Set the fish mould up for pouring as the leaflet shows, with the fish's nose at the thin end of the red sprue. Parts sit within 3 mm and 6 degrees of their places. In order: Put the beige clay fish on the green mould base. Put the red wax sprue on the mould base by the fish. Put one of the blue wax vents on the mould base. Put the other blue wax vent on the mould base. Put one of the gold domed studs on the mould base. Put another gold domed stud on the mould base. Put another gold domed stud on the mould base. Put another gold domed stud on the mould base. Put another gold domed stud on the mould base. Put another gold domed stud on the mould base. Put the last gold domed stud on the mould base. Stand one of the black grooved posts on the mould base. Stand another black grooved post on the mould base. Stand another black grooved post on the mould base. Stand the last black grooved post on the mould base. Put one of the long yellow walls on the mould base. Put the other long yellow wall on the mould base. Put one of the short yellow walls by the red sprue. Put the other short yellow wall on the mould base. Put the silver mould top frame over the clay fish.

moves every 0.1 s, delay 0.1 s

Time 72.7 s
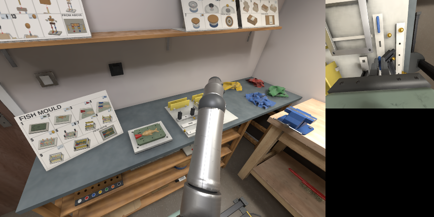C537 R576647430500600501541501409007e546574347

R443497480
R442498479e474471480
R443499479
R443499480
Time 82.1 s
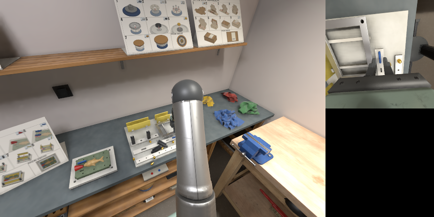C537 R524674404500600500541500409020e518555336

hold
R500500500
R500500500
R500505500
R500511500
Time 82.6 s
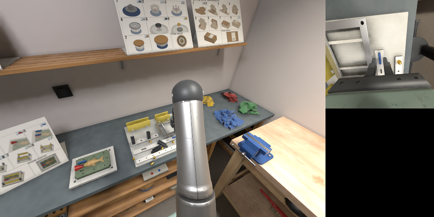C537 R524674404500600500541500409020e519555337

R500516500
R500517500
R500513500
R500508500
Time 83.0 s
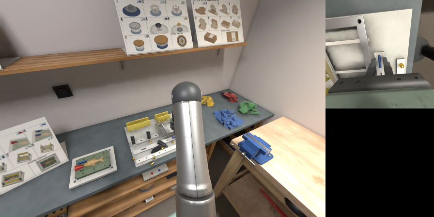C537 R524682404500600500541500409020e519559340

hold
hold
R500500500500500500480
hold
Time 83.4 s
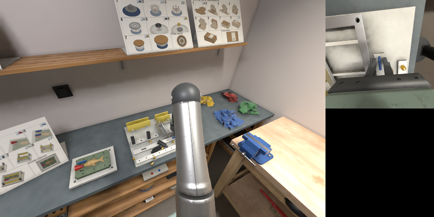C537 R524683404500600500541500409020e519560341

hold
hold
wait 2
R500496500
R499490500
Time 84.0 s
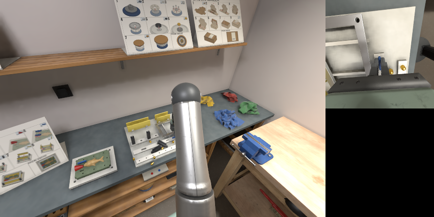C537 R524683404500600500541500409007e519560341

R495484498
R489480495e499488488
R478481489e493486486
R467483484
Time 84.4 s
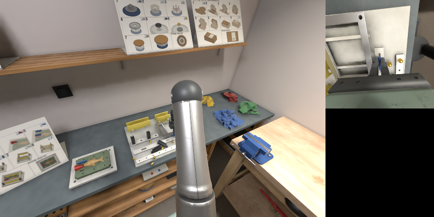C537 R518674401500600500541500409007e517554335

R455488479
R448493476
R445495474
R444496474
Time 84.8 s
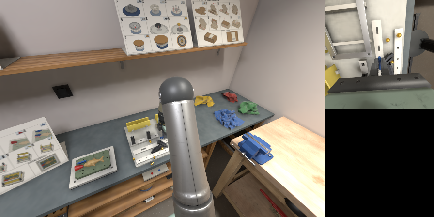C537 R499671393500600500541500409007e509549329

R444496474
R443497474
R444498473
R444498473
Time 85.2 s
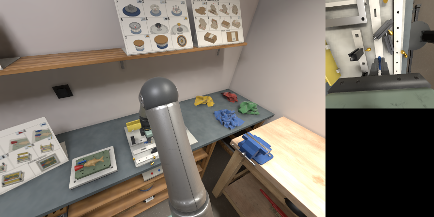C537 R471669379500600500541500409007e494546320

R444497474
R443498474
R443499473e478504489
R443500474
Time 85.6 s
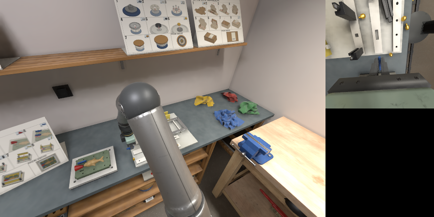C537 R446668368500600500541500409007e483547313

R444501474
R443501473
R444500473
R444501474
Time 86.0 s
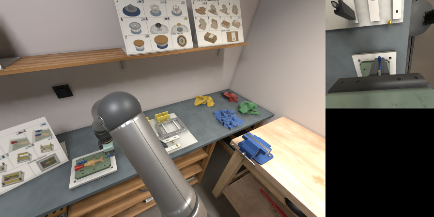C537 R424668357501600500541500409007e474550310

R444502474
R445503474
R452506477
R460509482
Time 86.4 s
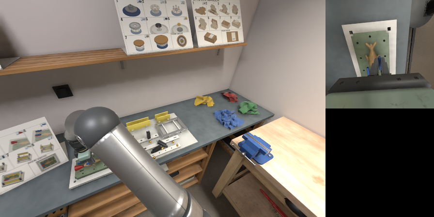C537 R399669346501600500541500409007e462558304

R473510488
R485509493
R494505497
hold
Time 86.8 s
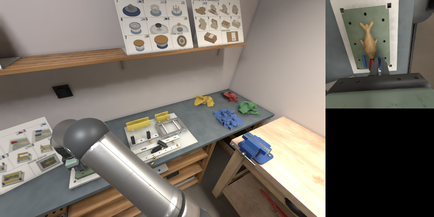C537 R389673341500600500541500409007e454565302

hold
hold
R500503501
R500506501
R500509500
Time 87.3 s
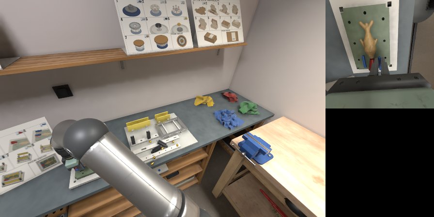C537 R389674341500600500541500409007e453566302

R501509500
R500507500
R500506500
hold
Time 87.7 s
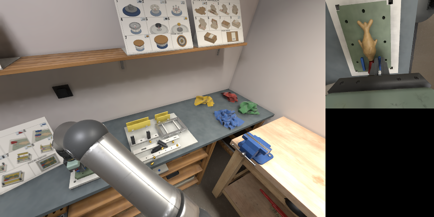C537 R389678341500600500541500409007e452567303

hold
R500501500500500500510
R501500499500500500506
hold
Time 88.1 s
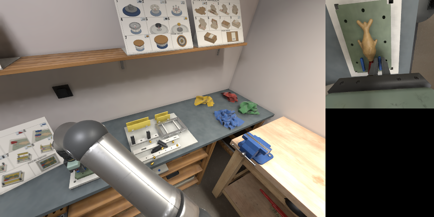C537 R389678341500600500541500409017e452567303

hold
hold
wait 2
R501494500
R503488502500498500500
